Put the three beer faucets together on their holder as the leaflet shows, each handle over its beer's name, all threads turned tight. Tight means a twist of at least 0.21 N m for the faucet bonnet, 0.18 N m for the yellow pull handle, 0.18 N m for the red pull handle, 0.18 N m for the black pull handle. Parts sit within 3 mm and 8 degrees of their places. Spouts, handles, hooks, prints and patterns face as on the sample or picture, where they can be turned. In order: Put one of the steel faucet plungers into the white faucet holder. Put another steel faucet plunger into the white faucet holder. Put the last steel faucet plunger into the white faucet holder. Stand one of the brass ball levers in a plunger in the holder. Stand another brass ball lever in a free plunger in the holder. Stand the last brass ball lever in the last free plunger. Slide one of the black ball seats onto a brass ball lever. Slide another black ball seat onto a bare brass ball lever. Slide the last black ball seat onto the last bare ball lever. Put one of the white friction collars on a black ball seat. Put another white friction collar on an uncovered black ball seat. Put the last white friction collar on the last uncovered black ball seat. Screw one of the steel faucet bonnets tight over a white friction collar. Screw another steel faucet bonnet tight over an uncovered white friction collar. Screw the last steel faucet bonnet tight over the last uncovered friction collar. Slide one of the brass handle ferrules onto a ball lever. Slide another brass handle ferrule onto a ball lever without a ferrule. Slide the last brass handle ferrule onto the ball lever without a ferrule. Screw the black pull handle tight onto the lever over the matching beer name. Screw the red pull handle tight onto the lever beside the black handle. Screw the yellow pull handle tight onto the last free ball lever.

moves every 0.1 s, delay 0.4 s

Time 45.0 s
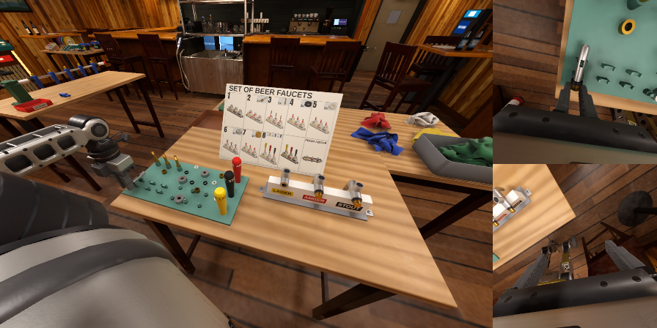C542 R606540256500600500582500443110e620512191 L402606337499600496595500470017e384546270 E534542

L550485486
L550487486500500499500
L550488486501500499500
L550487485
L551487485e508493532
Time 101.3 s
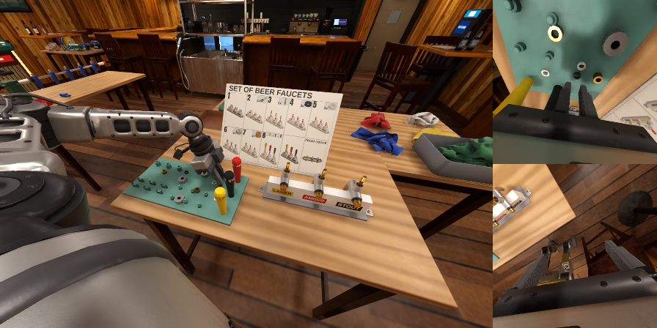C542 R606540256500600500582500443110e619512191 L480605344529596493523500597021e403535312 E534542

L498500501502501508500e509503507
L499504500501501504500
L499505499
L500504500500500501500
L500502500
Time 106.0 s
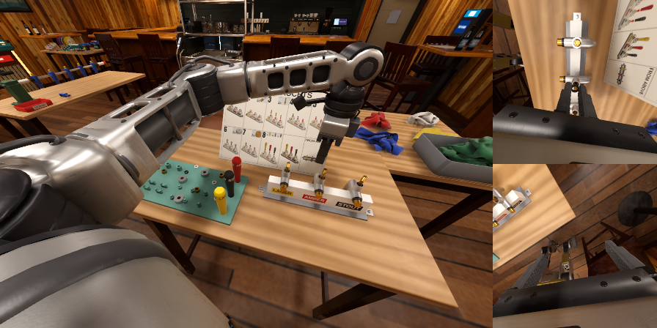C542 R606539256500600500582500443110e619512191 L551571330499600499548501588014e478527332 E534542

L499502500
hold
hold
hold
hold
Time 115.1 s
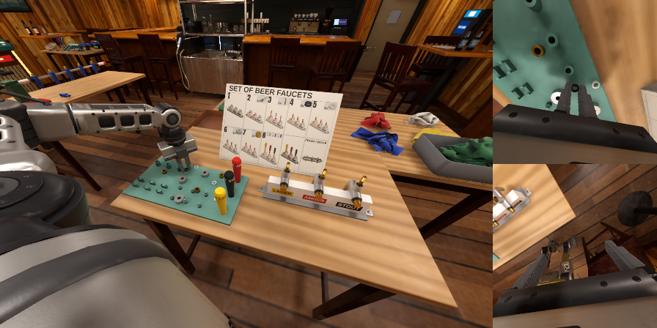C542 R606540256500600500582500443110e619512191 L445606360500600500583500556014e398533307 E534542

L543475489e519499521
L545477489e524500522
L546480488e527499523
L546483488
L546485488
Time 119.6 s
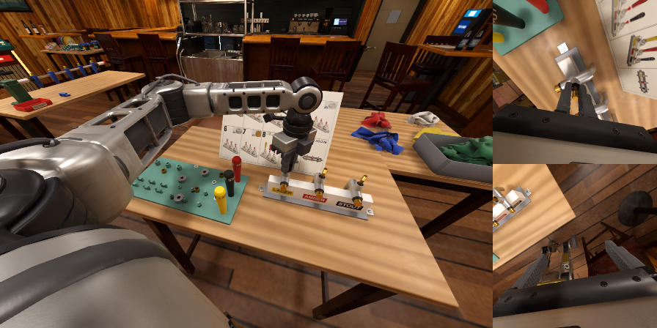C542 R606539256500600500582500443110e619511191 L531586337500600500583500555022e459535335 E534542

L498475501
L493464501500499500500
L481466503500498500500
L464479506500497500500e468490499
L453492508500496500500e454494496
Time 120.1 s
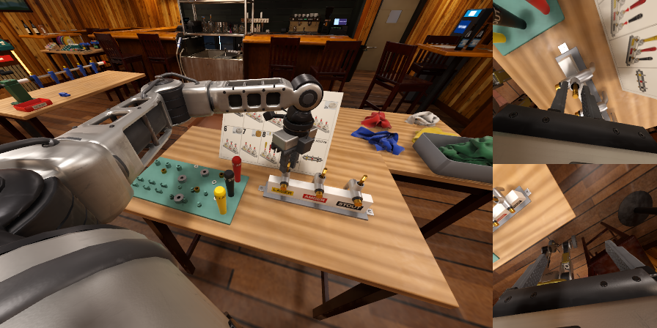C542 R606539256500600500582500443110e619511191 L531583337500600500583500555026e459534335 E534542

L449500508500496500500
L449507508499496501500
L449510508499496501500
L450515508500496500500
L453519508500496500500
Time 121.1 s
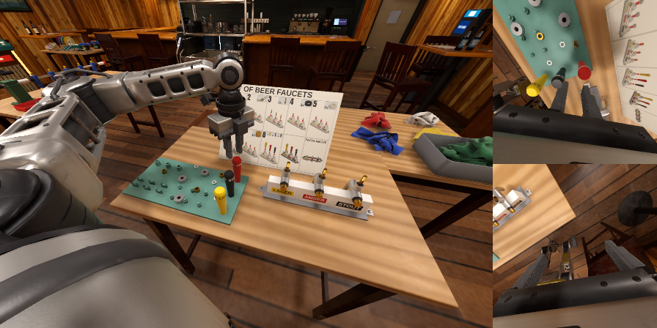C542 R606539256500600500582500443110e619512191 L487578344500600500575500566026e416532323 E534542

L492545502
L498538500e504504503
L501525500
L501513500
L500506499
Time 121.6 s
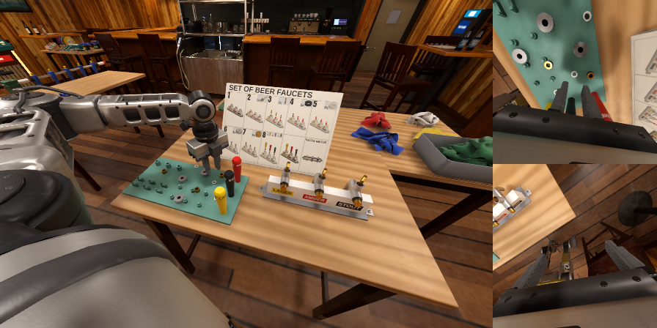C542 R606539256500600500582500443110e619511191 L473598346500600500572500569026e407535317 E534542

L500503500
hold
hold
L500500500
hold
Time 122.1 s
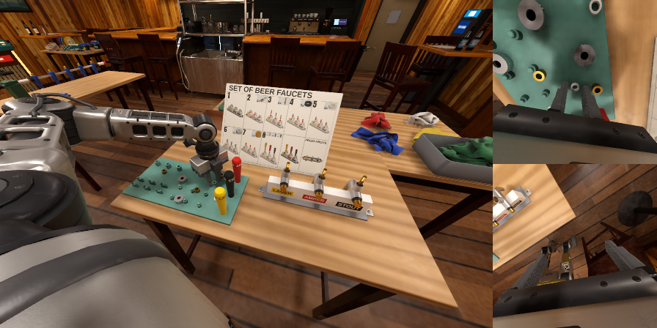C542 R606540256500600500582500443110e619512191 L472611346500600500572500569026e409537318 E534542

hold
L500500500500500500474
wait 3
L500495500
L500486500
L500474500
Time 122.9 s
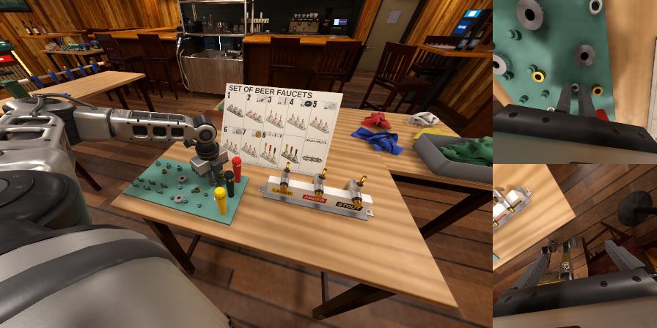C542 R606540256500600500582500443110e619512191 L472611346500600500572500569014e409537318 E534542

L500461500
L504453500
L512451497
L523457495
L536466492
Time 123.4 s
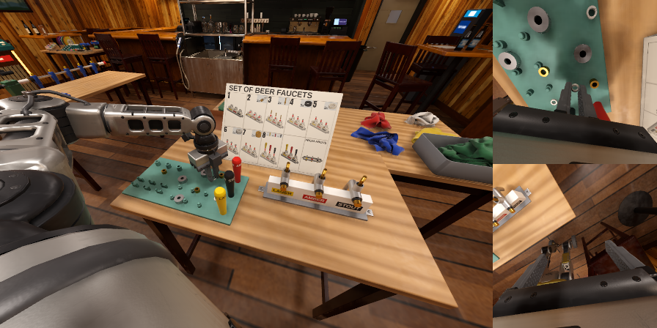C542 R606540256500600500582500443110e619512191 L472603346500600500572500569014e408536317 E534542

L545475491
L549480490e541494525
L550483489e544493523
L550486489e546494518
L551490489e548494515
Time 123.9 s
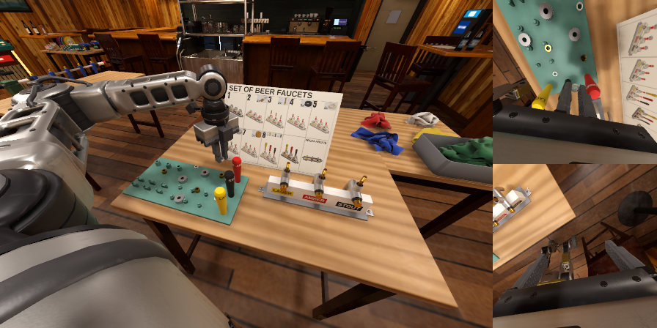C542 R606539256500600500582500443110e619512191 L485580343500600500572500569014e414533322 E534542

L552492489e552496512
L552494489e553497508
L552496488e551497504
L552497489e550497500
L553498489e551496495
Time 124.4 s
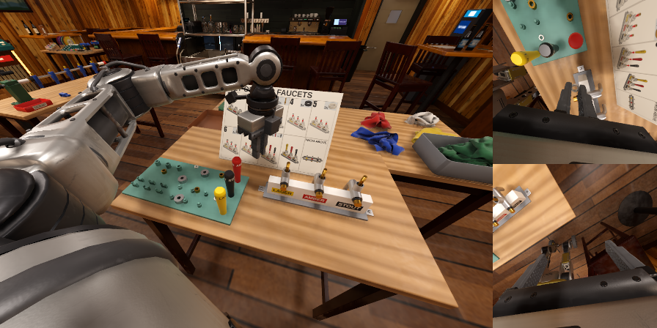C542 R606539256500600500582500443110e619511191 L512572337500600500572500569014e439529333 E534542

L552500489e551496492
L552500489e551496487
L552500488
L552501488
L552500489
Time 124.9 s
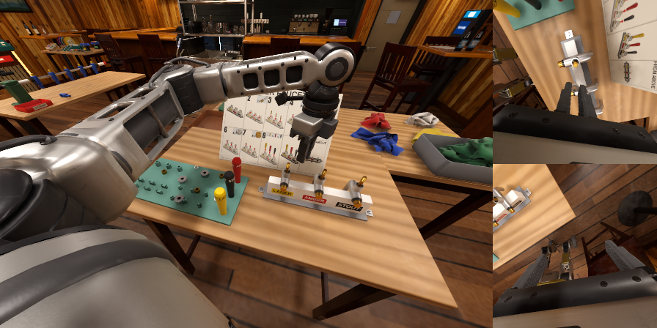C542 R606540256500600500582500443110e619511191 L541570331500600500572501569014e468527334 E534542

L549502490
L539503492
L525504495
L512505499
L504505501
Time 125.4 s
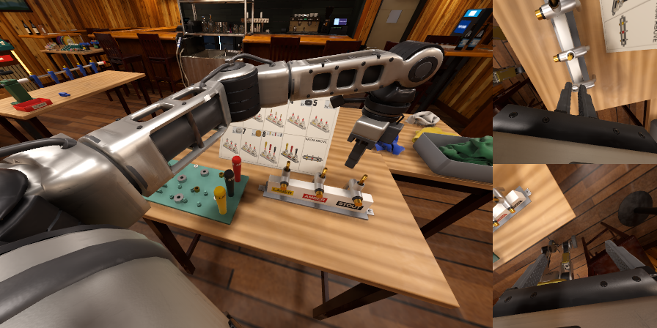C542 R606538256500600500582500443110e619511191 L570570324500600499572501569014e496525323 E534542

L501504501
hold
hold
hold
hold
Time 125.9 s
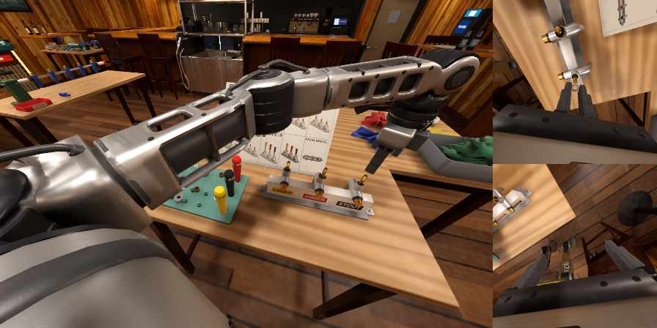C542 R606539256500600500582500443110e619511191 L580572323500600500572500569014e508525314 E534542

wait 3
L500507500
L501512500
L501512500
L500509500
L500509500
L500511500
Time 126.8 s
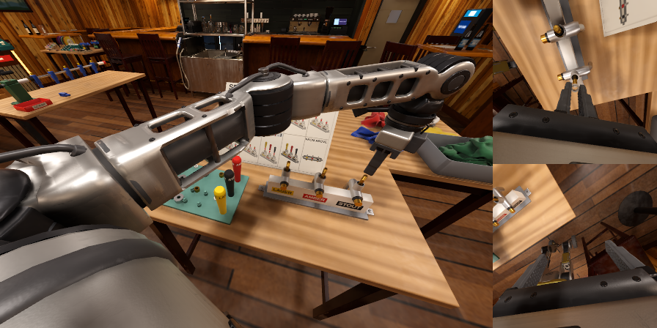C542 R606539256500600500582500443110e619511191 L580574323500600500572500569014e508526314 E534542

L500514500
L500516500
L500513500
L500507500
L500505500
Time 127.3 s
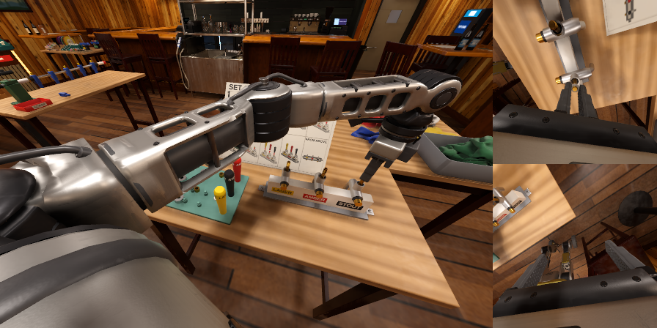C542 R606539256500600500582500443110e619511191 L580580323500600500572500569014e508530314 E534542

L500505499
hold
hold
L500501500
hold
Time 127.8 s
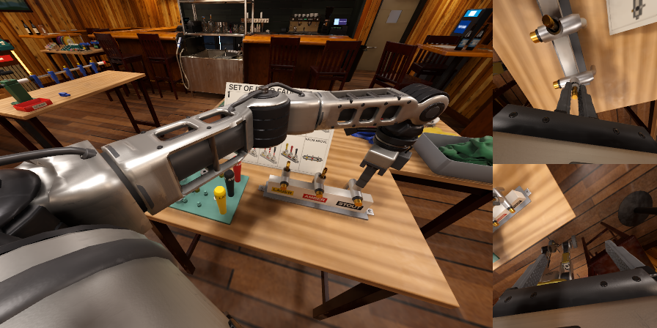C542 R606539256500600500582500443110e619511191 L580585323500600500572500569014e508533314 E534542

hold
L500501500500500500512
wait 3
L499495501
L497488503
L489486512
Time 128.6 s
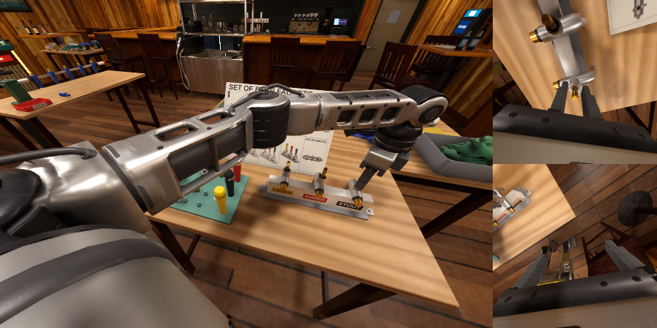C542 R606539256500600500582500443110e619511191 L580586323500600500572500569026e508533314 E534542

L477491524
L469497534e471497523
L465502538e468499523
L463505538e467501521
L463506537
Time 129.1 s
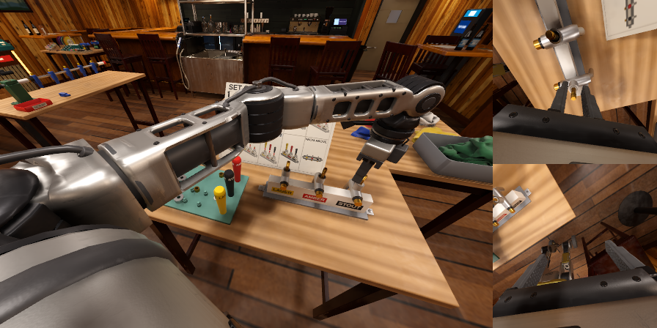C542 R606539256500600500582500443110e619511191 L576581326500600500572500569026e506531316 E534542

L461505535
L458506531
L455506527
L453506523
L452506520e456500508
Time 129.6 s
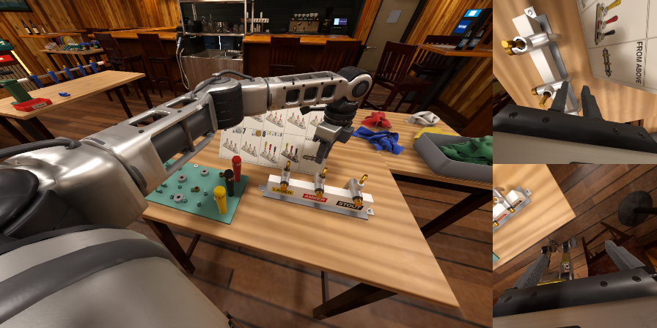C542 R606538256500600500582500443110e619511191 L557583347500600500572500569026e488531328 E534542

L450506516
L449506512
L449507509
L448506507
L448506505
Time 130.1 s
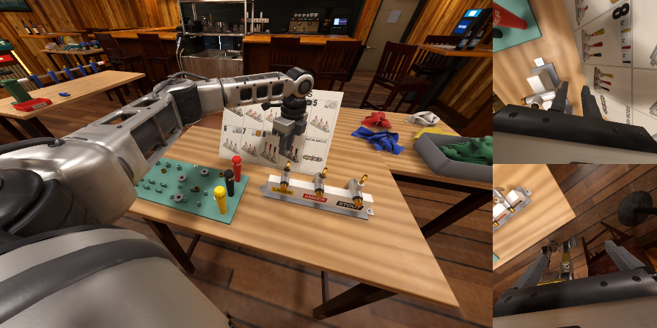C542 R606538256500600500582500443110e619511191 L531586360500600500572500569026e466534335 E534542

L448506503
L448506503
L448506503e460496485
L447506503
L447505503
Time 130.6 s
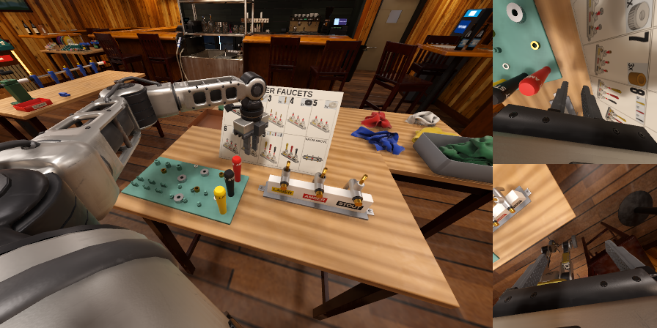C542 R606539256500600500582500443110e619511191 L502590364500600500572499569026e440535333 E534542

L448506503
L449508503
L449511503
L458520502
L473532502
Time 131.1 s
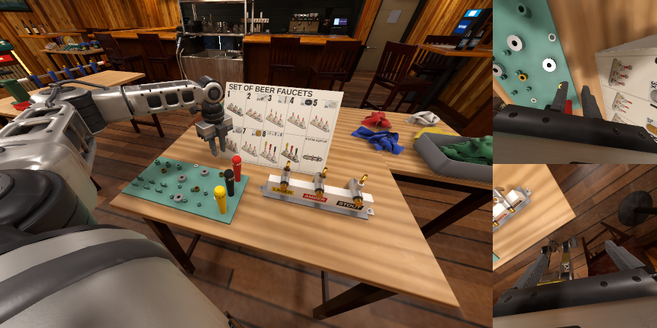C542 R606538256500600500582500443110e619511191 L473593366501600500572499569026e417534324 E534542

L488534501
L496525500
L500514500
L500507500
L500503500
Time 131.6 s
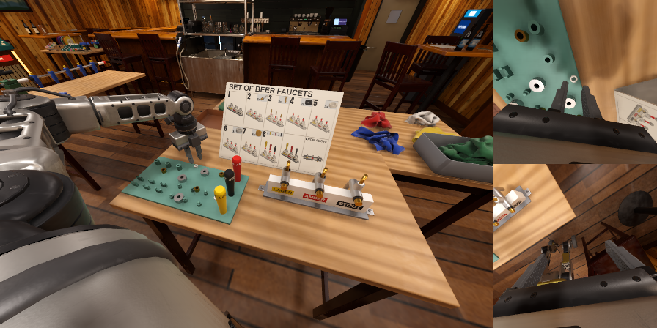C542 R606538256500600500582500443110e619511191 L452604367500600500572500569026e405534314 E534542

L500501500
hold
hold
L500500500500500500474
hold
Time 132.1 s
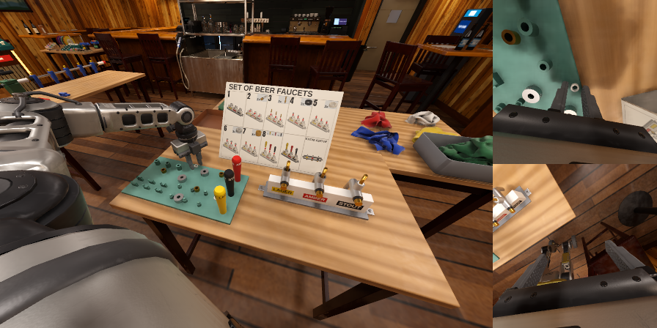C542 R606538256500600500582500443110e619511191 L451610367500600500572500569026e405536315 E534542

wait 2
L502496499
L504488499
L512479496
L524472492
L533468488
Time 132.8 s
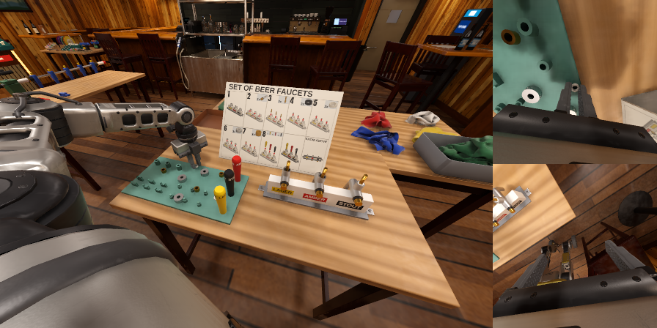C542 R606538256500600500582500443110e619511191 L451610367500600500572500569014e405536315 E534542

L538466487e513495512
L539466486e516493514
L540467485
L541471485
L544474485
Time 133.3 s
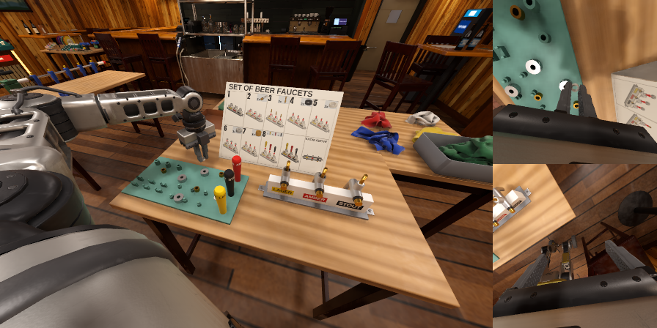C542 R606538256500600500582500443110e619511191 L463596363500600500572500569014e407535316 E534542

L546477484
L547481483
L548485482
L549488483e541494514
L550491483e544493512
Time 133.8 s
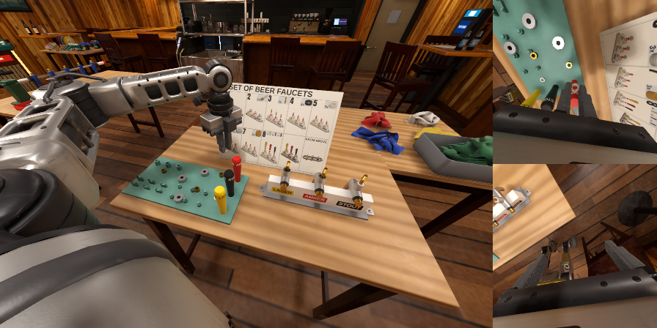C542 R606539256500600500582500443110e619511191 L486580355500600500572500569014e419532325 E534542

L550493482e544493509
L550495482
L550496482
L550497482
L551497482
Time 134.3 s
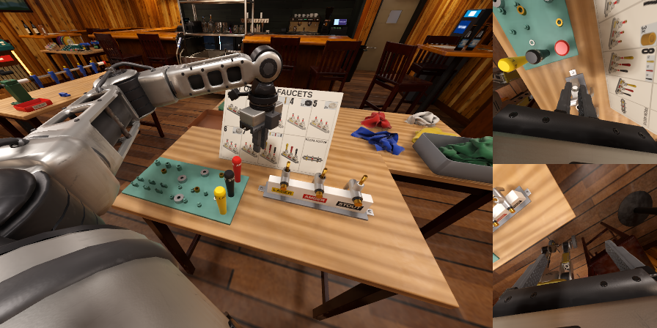C542 R606539256500600500582500443110e619511191 L513573345500600500572500569014e440529334 E534542

L550497483
L547498483
L537500486
L524502492
L512504497
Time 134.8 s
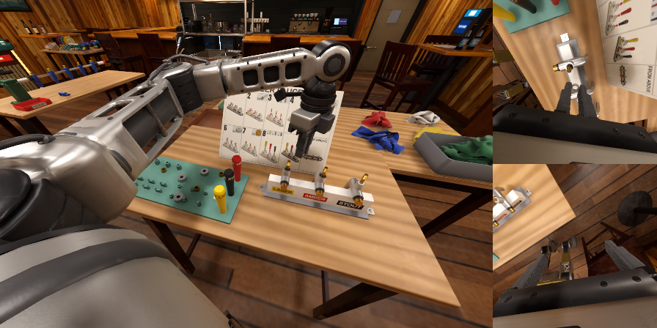C542 R606538256500600500582500443110e619511191 L544570334500600500572500569014e473526333 E534542

L504505499
hold
L499502500
hold
hold
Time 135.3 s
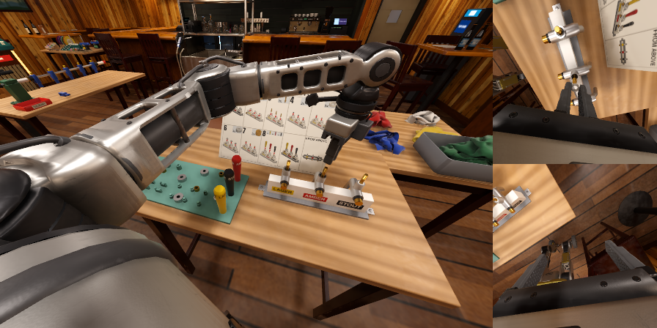C542 R606538256500600500582500443110e619511191 L556571330500600500572500569014e484527330 E534542

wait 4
L501506499e501499500
L501512499
L500512499
L500510500
L500509500
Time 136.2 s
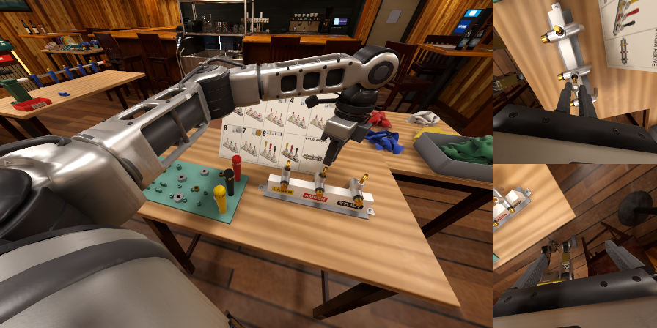C542 R606538256500600500582500443110e619511191 L556571330500600500572500569014e484527330 E534542

L500510500
L500513500
L500516500
L500513500
L500508501
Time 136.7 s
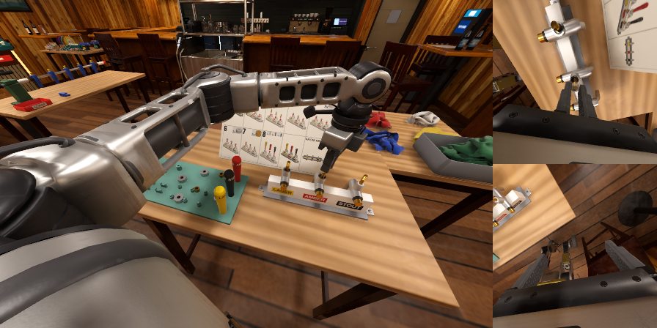C542 R606539256500600500582500443110e619511191 L556578329500600500572500569014e484530330 E534542

L500505501
L500504500
hold
hold
hold
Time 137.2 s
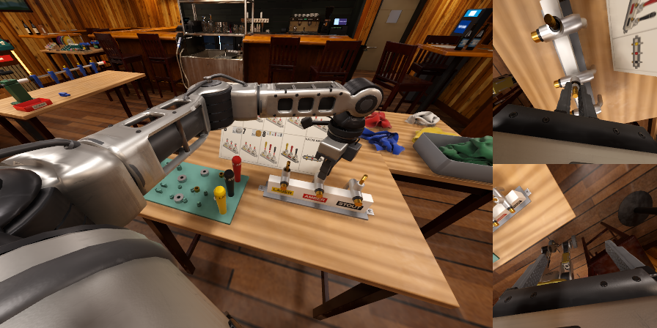C542 R606539256500600500582500443110e619511191 L556585329500600500572500569014e484534330 E534542

L500501500500500500511
hold
hold
hold
L500495500
L500487500
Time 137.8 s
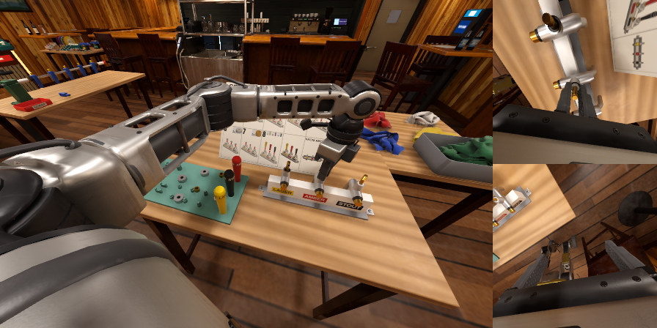C542 R606539256500600500582500443110e619511191 L556585329500600500572500569025e484534330 E534542

L498475500
L494464500500499500500
L482464500499498499500e482483506
L466474500498496498500e466487510
L454486501497495498500
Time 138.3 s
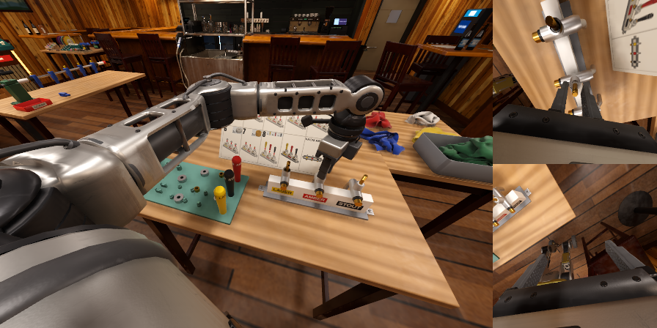C542 R606539256500600500582500443110e619511191 L555580329500600500572500569025e483531330 E534542

L449495501497495498500
L449498500497494498500
L449501500497494498500
L449502500498494498500
L449504500498494498500
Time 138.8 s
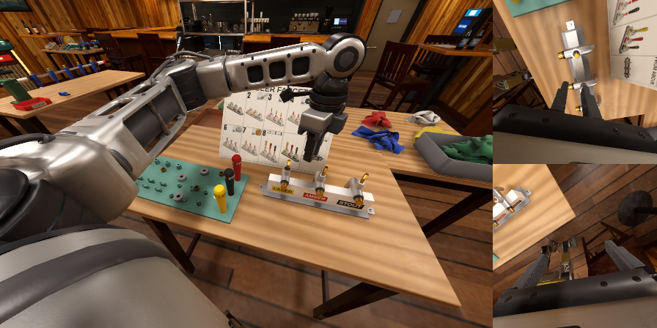C542 R606537256500600500582500443110e619511191 L539567330503600498568499574025e470525334 E534542

L449506500497494498500
L449507501497494497500e442501480
L450511501497494497500e443500475
L451515501498494498500e448502471
L453519501498494498500
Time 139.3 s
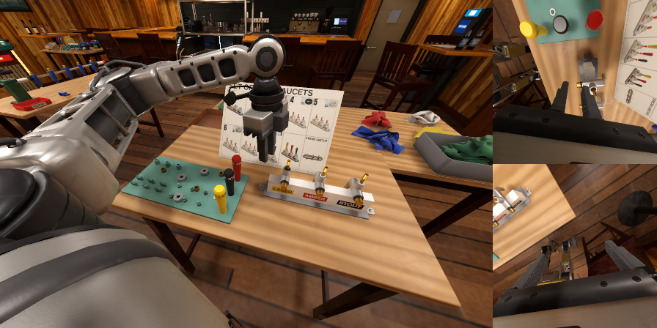C542 R606538256500600500582500443110e619511191 L511568330509599494559499581025e439529333 E534542

L455522500498494497500
L462529499498495497500
L472538499499496498500
L485543498
L498543497500499500500
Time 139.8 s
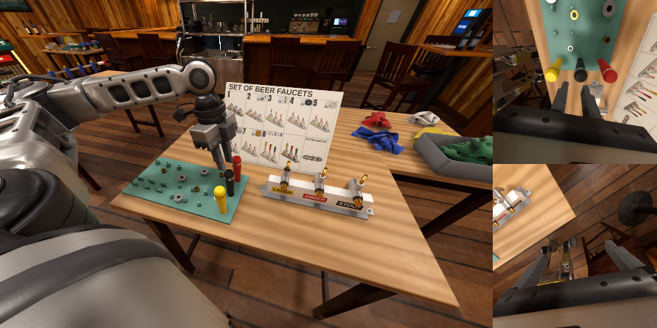C542 R606539256500600500582500443110e619511191 L484576330516598491549500587025e409531318 E534542

L505536497
L505523498
L502512499
L501506499
L501503500
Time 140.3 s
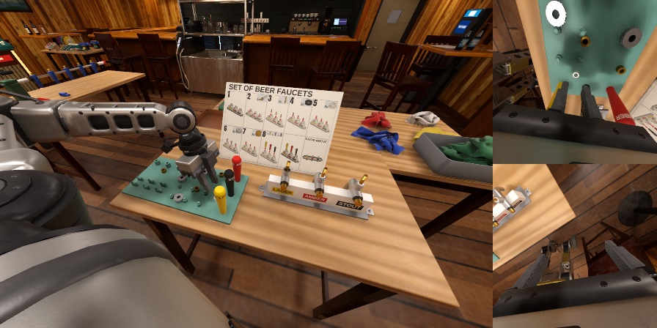C542 R606538256500600500582500443110e619511191 L475598329519598491544500590025e398532307 E534542

hold
L500501500
hold
hold
hold
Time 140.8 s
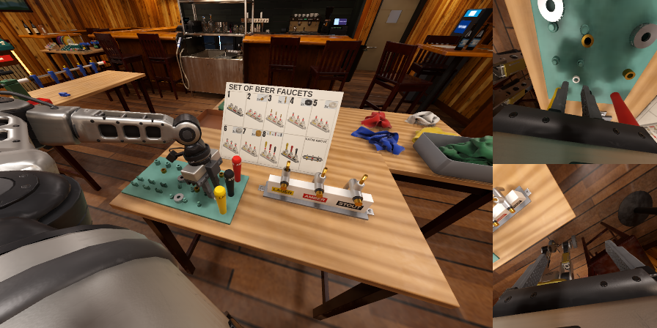C542 R606538256500600500582500443110e619511191 L476603329519598491544500590025e400533309 E534542

L502505500
L503511499
L503514499
L503513499
L502509499
L501505500
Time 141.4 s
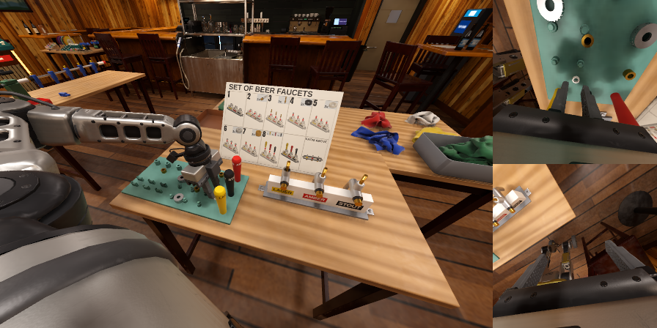C542 R606538256500600500582500443110e619511191 L476604329519598491544500590025e400534310 E534542

L501502500
hold
hold
L500500500500500500475
hold
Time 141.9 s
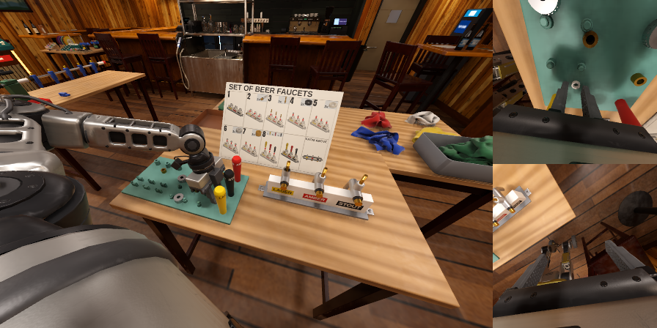C542 R606538256500600500582500443110e619511191 L478610328519598491544500590025e402535311 E534542

hold
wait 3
L498492501
L496482501
L494470502
L493460504
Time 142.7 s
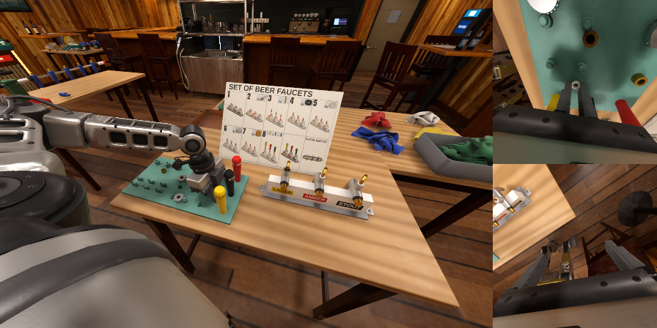C542 R606538256500600500582500443110e619511191 L478610328519598491544500590014e402535311 E534542

L491454505
L493452505
L503454505
L517459505
L533473505
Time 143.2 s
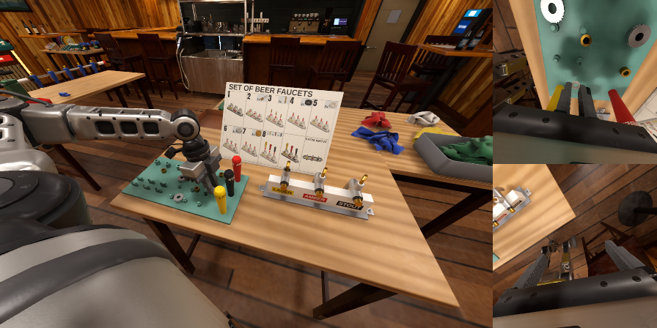C542 R606538256500600500582500443110e619511191 L475597329519598491544500590014e399532308 E534542

L545486505500501500500e536502536
L551493504500501500500e542501536
L551495504e545500532
L551495504
L551495504
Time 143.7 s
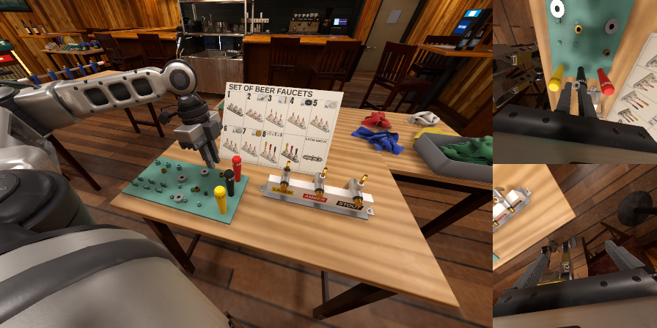C542 R606538256500600500582500443110e619511191 L481575332519598491544500590014e404532313 E534542

L550496503500501499500
L549496503
L546496504
L540497503
L527500502
